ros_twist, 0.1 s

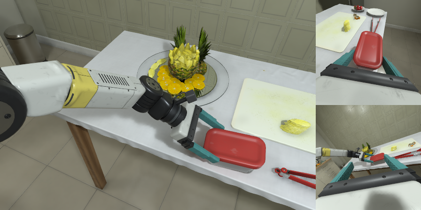R 415 -486 268, 91 38 -14, 35 -91 -22, 110. L 759 -327 78, 17 -78 -60, -98 -12 -12, 97. Camera 328 -339 649, 63 29 -72, 41 -91 -1

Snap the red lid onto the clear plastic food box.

right_twist: {linear: {x: 0.000, y: 0.000, z: 0.000}, angular: {x: 0.00, y: 0.00, z: 0.00}}
right_gripper: {position: 0.110}
left_twist: {linear: {x: 0.019, y: -0.001, z: -0.008}, angular: {x: 0.04, y: 0.01, z: 0.04}}
left_gripper: {position: 0.087}
